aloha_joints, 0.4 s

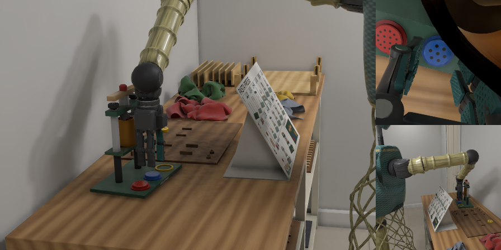R joints 103 47 48 99 -85 -56 96, 742 -316 74, 1 0 -100, -75 -66 -1, 48. Torso joints 817. Base. Camera 1359 1244 643, -41 -87 -27, -90 44 -4
[1.803, 0.825, 0.832, 1.729, -1.490, -0.985, 1.670, 0.43, 0.817, 0.000, 0.000, 0.000]

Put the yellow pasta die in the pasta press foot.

[1.937, 0.873, 0.864, 1.790, -1.419, -1.112, 1.646, 0.43, 0.818, 0.000, 0.000, 0.000]
